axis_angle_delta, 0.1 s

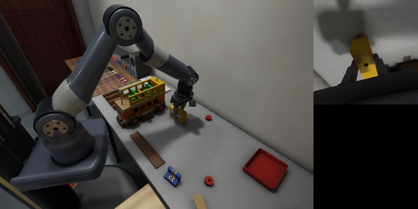R 542 172 63, -8 15 -98, -88 -47 0, 39. Base. Camera 337 -426 594, 12 78 -62, 99 -16 -2

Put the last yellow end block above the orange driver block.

position: -0.2 0.0 4.0; rotation: 0.39 -0.90 0.19 0.1; gripper: 3.0
base: 0.0 0.0 0.0
